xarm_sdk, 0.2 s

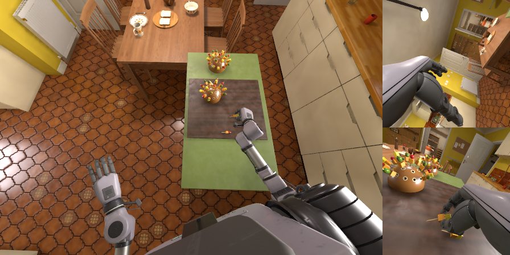R 422 -416 68, 33 6 -94, 76 -61 23, 1, tips 12 34 124, 21 56 125, 5 43 64, -12 42 57, -27 39 52. L 331 315 261, 68 42 -60, -73 29 -62, 96, tips 15 12 123, 26 -105 124, 5 -106 125, -16 -106 122, -40 -102 103. Base. Camera 209 -18 840, 29 -11 -95, -35 -94 0
right.set_servo_cartesian([421.6, -415.6, 68.3, 166.4, -14.5, 54.8])
right.set_gripper_position(5)
right.move_thumb(11.7, 34.0, 123.5)
right.move_index(21.2, 55.8, 125.4)
right.move_middle(5.0, 43.5, 64.2)
right.move_ring(-11.6, 41.6, 56.6)
right.move_little(-27.4, 38.6, 52.3)
left.set_servo_cartesian([330.7, 314.7, 260.6, -134.3, 30.0, -84.3])
left.set_gripper_position(850)
left.move_thumb(15.0, 12.0, 123.1)
left.move_index(25.9, -105.4, 124.4)
left.move_middle(5.0, -106.2, 125.3)
left.move_ring(-16.1, -106.3, 121.7)
left.move_little(-39.7, -102.0, 103.2)
base.move(0.0, 0.0, 0.0)

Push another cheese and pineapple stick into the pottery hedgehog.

right.set_servo_cartesian([451.0, -405.6, 79.6, 159.6, -7.8, 57.2])
right.set_gripper_position(0)
right.move_thumb(19.2, 59.3, 113.4)
right.move_index(19.2, 30.1, 112.0)
right.move_middle(5.0, 44.0, 63.1)
right.move_ring(-11.6, 42.2, 55.8)
right.move_little(-27.2, 38.7, 52.2)
left.set_servo_cartesian([330.8, 314.8, 260.6, -134.3, 29.9, -84.4])
base.move(-0.1, -0.1, 0.0)
